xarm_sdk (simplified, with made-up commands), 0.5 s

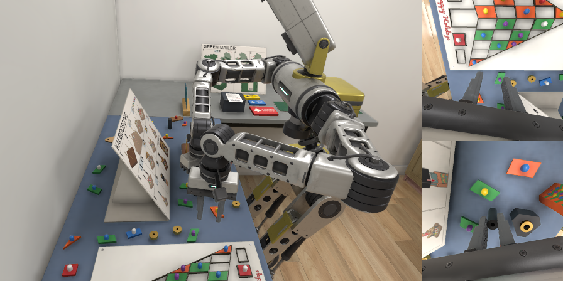R 385 98 46, 0 0 -100, -87 -50 0, 18. L 381 354 152, 0 0 -100, 97 -22 0, 35. Base. Camera 489 899 675, -15 -86 -49, -99 12 9
right.set_servo_cartesian([384.6, 98.2, 46.2, -179.9, 0.0, -60.0])
right.set_gripper_position(141)
left.set_servo_cartesian([380.5, 353.6, 151.7, 180.0, -0.3, 77.0])
left.set_gripper_position(272)
base.move(0.0, 0.0, 0.0)

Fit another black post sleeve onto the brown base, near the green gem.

right.set_servo_cartesian([383.1, 91.2, 73.2, -179.9, 0.0, -60.0])
right.set_gripper_position(119)
